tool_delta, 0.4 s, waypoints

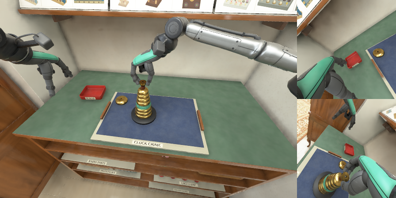R -21 268 392, 1 100 -1, -93 1 37, 24, tips 13 27 124, 23 67 125, 6 65 125, -10 41 56, -22 42 51. L -323 250 359, -1 100 0, 5 0 -100, 96, tips 15 12 123, 24 -105 124, 6 -106 125, -10 -40 66, -21 -39 60. Base. Camera 483, 0 68 74, 100 -1 0

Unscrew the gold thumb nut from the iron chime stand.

R500500499500500590505t500498500i500502500m500503500r500500500l501499500 L500501499t500500500i500500500m500500500r500500501l500500500 B500500500
